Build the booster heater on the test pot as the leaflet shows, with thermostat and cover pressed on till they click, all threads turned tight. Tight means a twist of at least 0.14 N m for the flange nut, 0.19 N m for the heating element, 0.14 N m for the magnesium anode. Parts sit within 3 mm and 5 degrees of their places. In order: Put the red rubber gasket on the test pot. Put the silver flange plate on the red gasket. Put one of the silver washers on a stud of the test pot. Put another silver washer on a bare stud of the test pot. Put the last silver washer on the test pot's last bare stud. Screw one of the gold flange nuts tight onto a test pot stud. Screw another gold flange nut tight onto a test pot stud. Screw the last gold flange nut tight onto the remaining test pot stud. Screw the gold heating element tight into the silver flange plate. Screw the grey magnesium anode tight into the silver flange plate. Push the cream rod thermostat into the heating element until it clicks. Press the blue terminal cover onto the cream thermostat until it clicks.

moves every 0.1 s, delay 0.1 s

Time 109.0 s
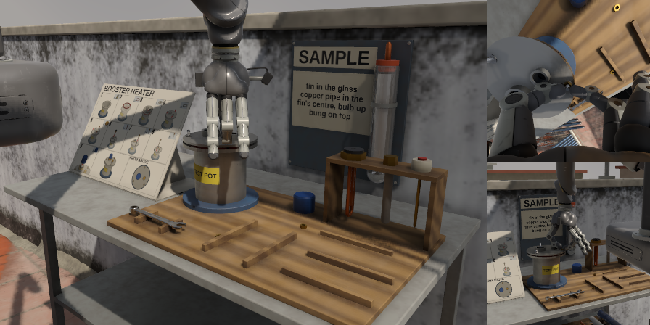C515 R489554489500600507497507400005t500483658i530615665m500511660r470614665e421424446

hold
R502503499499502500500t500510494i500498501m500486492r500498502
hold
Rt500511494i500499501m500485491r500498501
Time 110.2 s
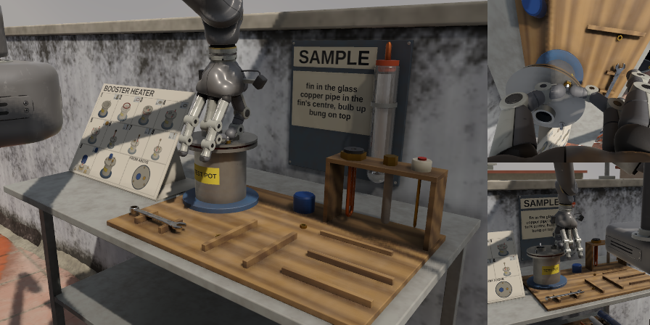C515 R489554490502599510442509419006t500483659i530608670m500512660r470607669e414429449

Rt500515490i500498501r500498501
R500500500500500500500t500516490m500478486
hold
Rt500517489i500498501m500477485r500499501
hold
Rt500516490i500498501m500478486r500498501
R501501499500500500500t500507496i500500501m500489495r500499500
R502502498500499500500t500499500i500501499m500500501r500501499
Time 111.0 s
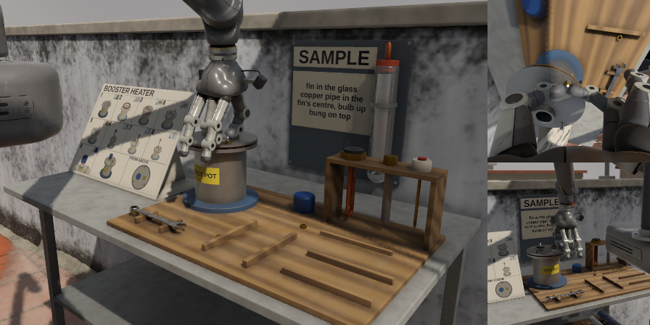C515 R489554490502600510443509419006t500483659i530604671m500512661r470604672e414428448

R502503498499483499500t500498500i500501499m500502500
R502503498497461498500t500497500m500504500
R501502499496449498500t500496500m500504500
R500502501496446498500m500503500
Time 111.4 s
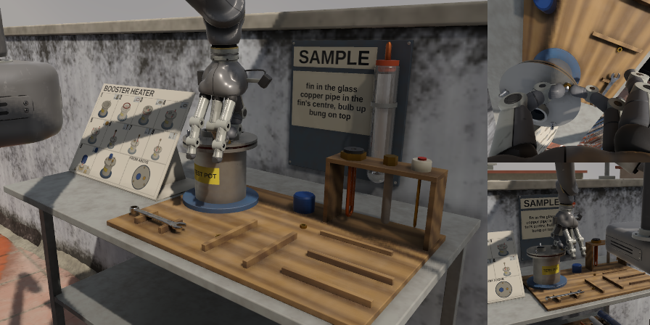C515 R490554489501600508478508403010t500481658i530606671m500514661r470605671e421425446

R498503502496445498500
R499502501496445498500t500498501
R501500501497445499500t500500501i500504498m500501500r500505497
R501499501498446500500t500502500i500511493r500511493
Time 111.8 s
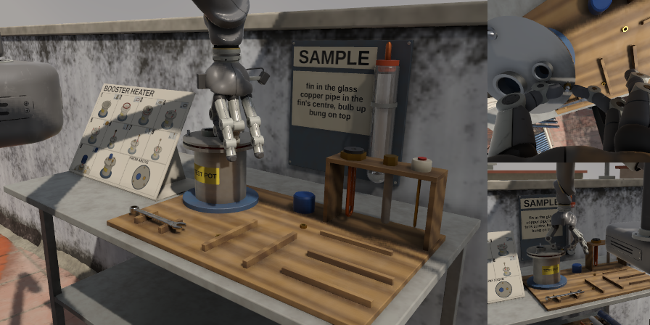C515 R490554489500600502558502418014t500478658i530606670m500516661r470605670e430421443

R501500501499447500500i500513491r500512492
R500500501499448500500t500503499i500512491m500500499r500511492
R500499501499463500500i500509493r500509493
R500499500500485500500
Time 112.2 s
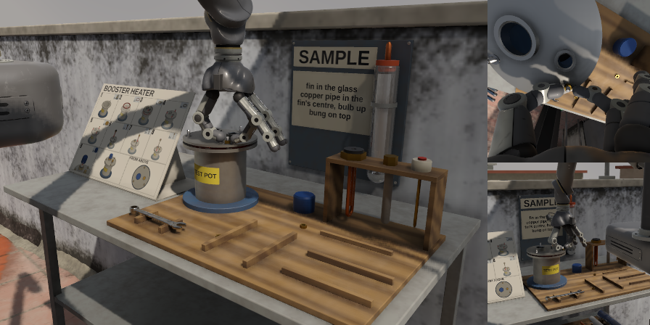C515 R490554490499600500599501484013t500480658i530620661m500516660r470619661e437419439

Rr500504497
Ri500501499
Rt500501500m500499500r500501499
Rt500505500m500495500
